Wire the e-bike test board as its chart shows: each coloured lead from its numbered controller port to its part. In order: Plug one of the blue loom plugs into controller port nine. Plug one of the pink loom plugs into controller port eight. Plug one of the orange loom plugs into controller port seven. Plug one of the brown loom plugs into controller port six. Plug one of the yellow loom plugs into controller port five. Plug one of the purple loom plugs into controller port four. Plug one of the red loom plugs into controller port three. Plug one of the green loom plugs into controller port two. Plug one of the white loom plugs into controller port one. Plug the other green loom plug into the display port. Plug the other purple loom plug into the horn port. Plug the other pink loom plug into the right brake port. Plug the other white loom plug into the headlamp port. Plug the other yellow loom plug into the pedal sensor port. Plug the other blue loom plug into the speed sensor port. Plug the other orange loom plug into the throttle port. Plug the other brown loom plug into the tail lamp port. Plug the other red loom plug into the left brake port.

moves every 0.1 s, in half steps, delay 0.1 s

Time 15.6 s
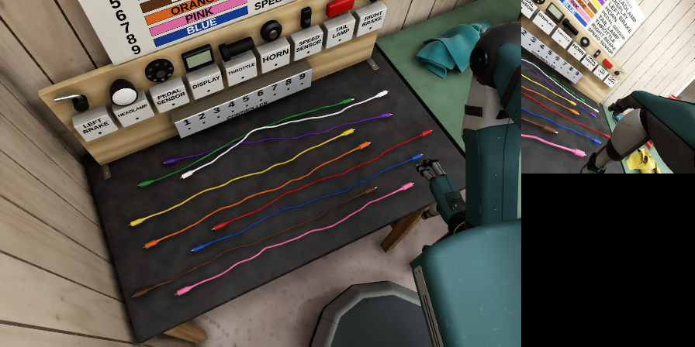C564 R589714340492588547492453588096t515488623i521606624m504606625e591618353

hold
Rm500498500
Ri498500500m500481499
Ri496500500m500456485
Ri495500500m501444462
Ri496500500m502457456
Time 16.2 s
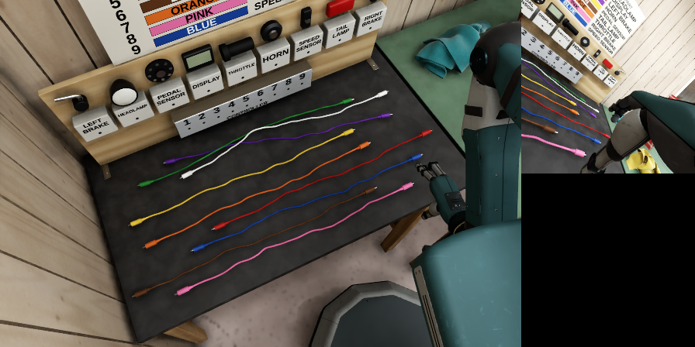C564 R589714340492588547492453588087t515488623i519605624m504575619e591618353

Rm502480467
hold
Rm501498493
Rm500500495
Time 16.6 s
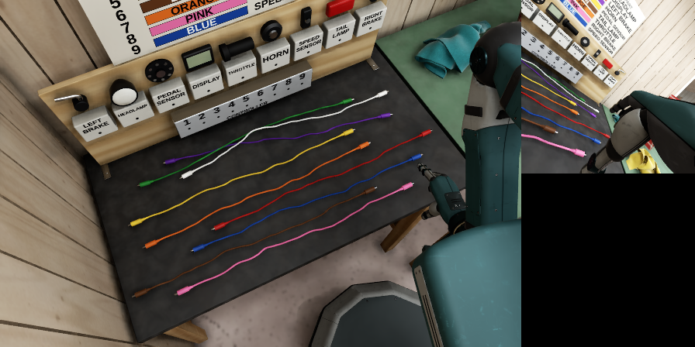C564 R589714340492588547492453588072t515488623i516605624m506544579e591618353

B500500503
B500500509
B500500519
B500500529
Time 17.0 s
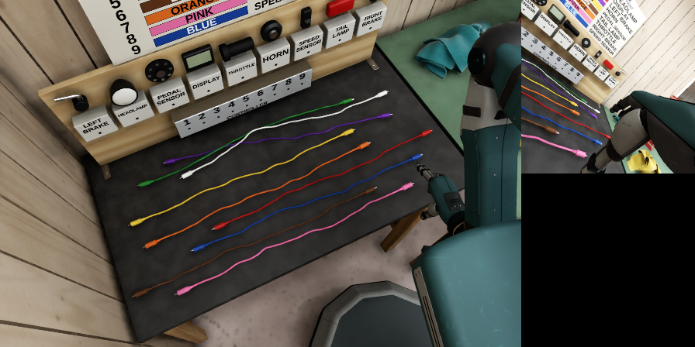C564 R587714340491588547491453588072t515488623i516605624m506544574e590618353

B500500538
B500500547
B500500555
R498500500 B500500562
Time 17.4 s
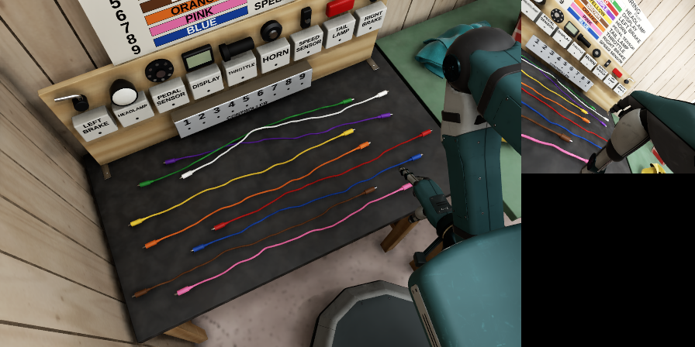C564 R578714338485588545481453586072t515488623i516605624m506544574e580618351

B500500568
B500500574
R500500498500500500500 B500500578
B500500581
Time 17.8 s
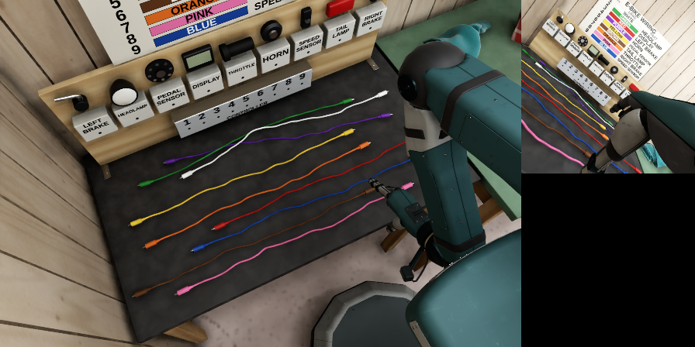C564 R563714332478588542466453581072t515488623i516605624m506544574e562617345

B500500584
B500500585
B500500585
B500500584
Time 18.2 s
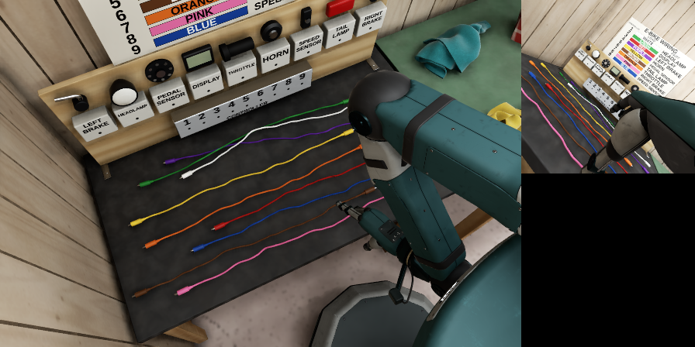C564 R544714318467588534445453569072t515488623i516605624m506544574e542618332

B500500582
B500500579
B500500575
B500500569
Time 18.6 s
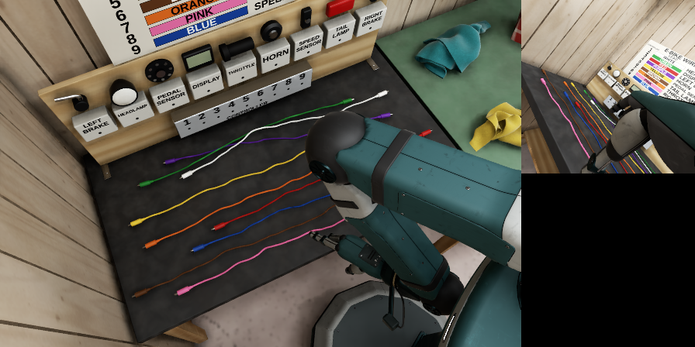C564 R531714303460588526431453554072t515488623i516605624m506544574e526618315

B500500563
B500500555
B500500547
R500500502 B500500539
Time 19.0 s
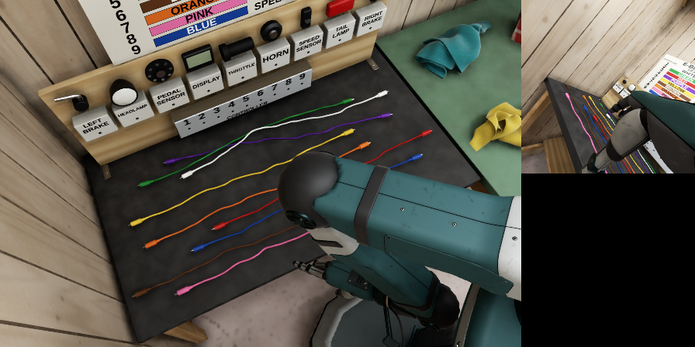C564 R524714289456588518422453541072t515488623i516605624m506544574e516618300

B500500530
B500500520
B500500510
B504500503
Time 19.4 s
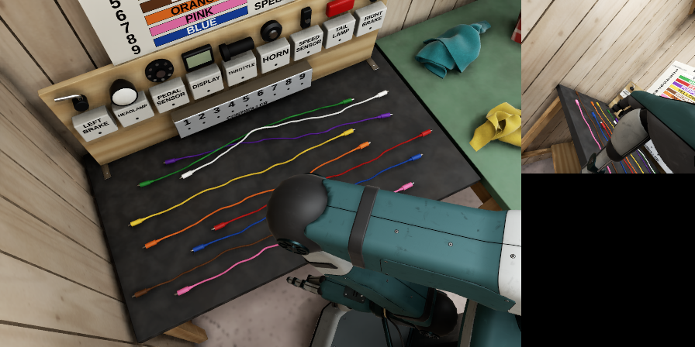C564 R522714284455588515419453536072t515488623i516605624m506544574e512618292

B516500500
B531500500
R494502504 B545500500
B555500499
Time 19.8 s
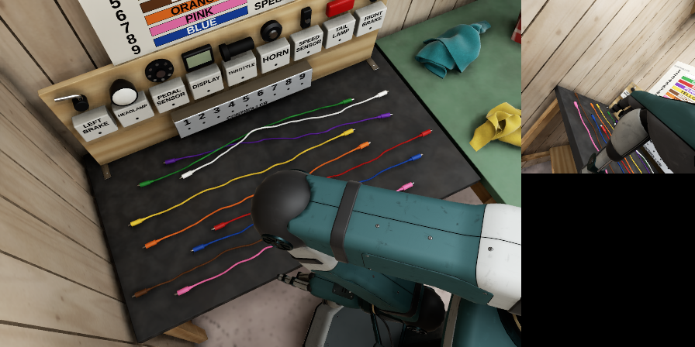C564 R514714286455588515419452535072t515488623i516605624m506544574e506618294

B560500499
B559500500
B553500500
B543500500
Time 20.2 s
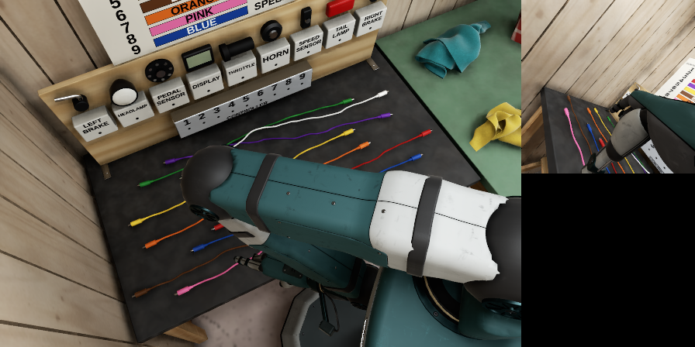C564 R491714296455588515419453535072t515488623i516605624m506544574e484617303

B529500500
B514500500
hold
hold
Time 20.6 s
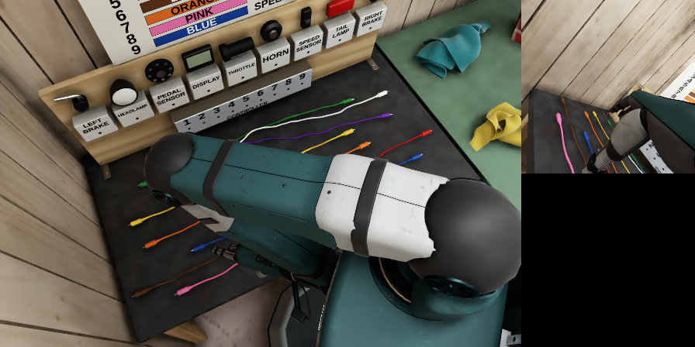C564 R482714300455588515419453535072t515488623i516605624m506544574e472617308

hold
hold
R512506525502508494500t500504501i500492501
R526514548505518488500t500512501i500483499
